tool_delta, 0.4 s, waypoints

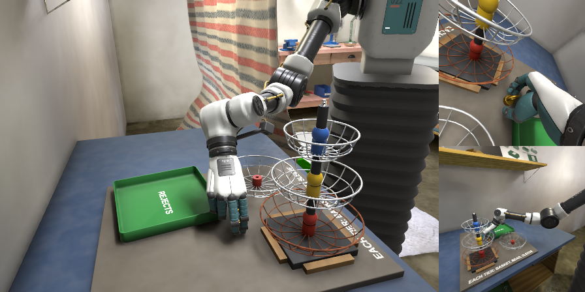R 30 399 519, 6 100 -4, 7 -5 -100, 34, tips 15 21 124, 24 70 126, 6 70 125, -10 41 65, -21 39 57. Base. Camera 1290, -1 40 92, 100 2 0

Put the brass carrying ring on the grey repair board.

R501501480500500500503t499499501i500500500m500502500r500499502l501500501 B500500500
